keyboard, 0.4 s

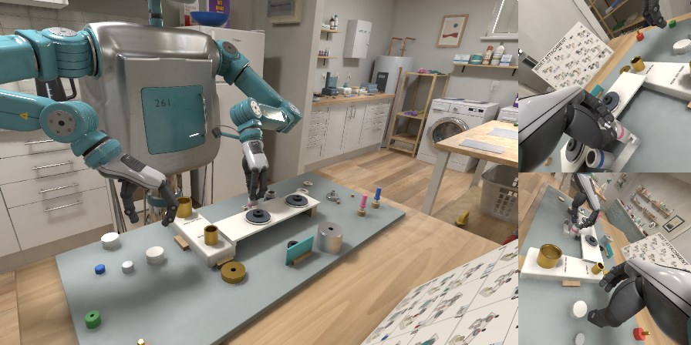R -203 314 490, 2 100 0, 100 -2 0, 48, tips 15 15 125, 24 78 126, 6 78 126. L 1 345 677, 0 100 -4, -42 4 90, 14, tips 14 -30 124, 24 -58 126, 6 -60 125. Base. Camera 436, 2 39 92, 100 -5 0

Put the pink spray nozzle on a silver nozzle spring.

L> z13 thumb 1 3 0 index 0 -9 -1 middle 0 -6 0
